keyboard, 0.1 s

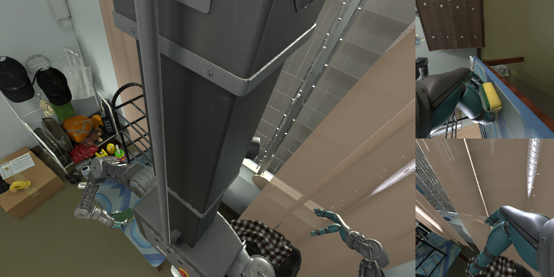R 564 900 334, -69 68 27, 47 13 87, 96, tips 15 -12 123, 21 106 124, 4 106 125, -13 107 122. L -361 1390 491, 66 57 49, -59 -2 81, 58, tips 15 -10 124, 21 -83 126, 4 -83 126, -12 -81 122. Base. Camera 1794, 9 77 64, 99 -11 0

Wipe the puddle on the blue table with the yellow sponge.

L> x22 thumb 1 -8 -1 index 0 5 0 middle 0 4 0 ring 0 1 0
